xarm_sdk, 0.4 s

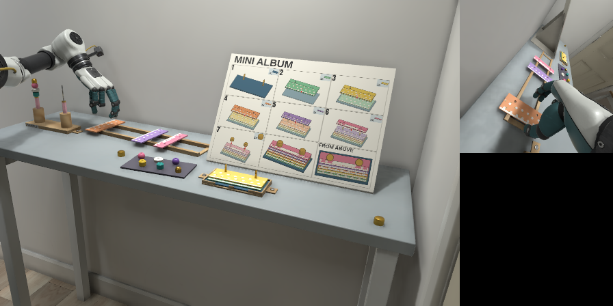R 488 -383 62, 0 -1 -100, -33 -94 1, 61, tips 15 9 124, 24 84 125, 6 85 125, -10 40 66, -22 39 59. Base. Camera -613 -917 390, 93 11 -36, 14 -99 4
arm.set_servo_cartesian([488.0, -383.1, 61.5, 179.6, -0.1, -19.3])
arm.set_gripper_position(536)
arm.move_thumb(15.4, 8.8, 124.4)
arm.move_index(24.2, 84.1, 125.5)
arm.move_middle(5.9, 84.5, 125.3)
arm.move_ring(-9.7, 40.3, 66.0)
arm.move_little(-21.6, 39.2, 59.0)
base.move(0.0, 0.0, 0.0)

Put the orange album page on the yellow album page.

arm.set_servo_cartesian([487.2, -383.7, 25.0, 180.1, -0.1, -19.3])
arm.set_gripper_position(463)
arm.move_thumb(14.3, 12.2, 124.4)
arm.move_index(23.7, 81.3, 125.5)
arm.move_middle(6.0, 81.6, 125.3)
arm.move_ring(-9.8, 40.3, 65.3)
arm.move_little(-21.4, 39.2, 59.1)
base.move(-0.1, -0.1, 0.0)
